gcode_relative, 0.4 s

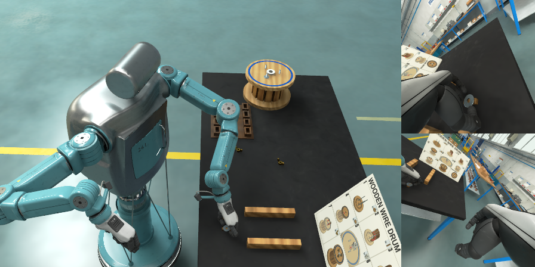R 364 -416 1105, 0 1 -100, 100 -1 0, 26, tips 16 18 124, 15 75 125, 6 43 74. L 541 -60 853, 0 0 -100, -91 41 0, 21, tips 17 -22 106, 17 -72 108, 6 -44 74. Base. Camera 840 -827 2157, -35 63 -69, 86 51 2

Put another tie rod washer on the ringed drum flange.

T1 G91 G1 X0.0 Y0.0 Z0.0 A0.0 B0.0 C0.0 S25.3
T2 G91 G1 X0.0 Y0.0 Z0.0 A0.0 B0.0 C0.0 S12.2
T2 M100 (thumb) 0.9 -0.3 0.1
T2 M100 (index) 1.3 4.8 0.0
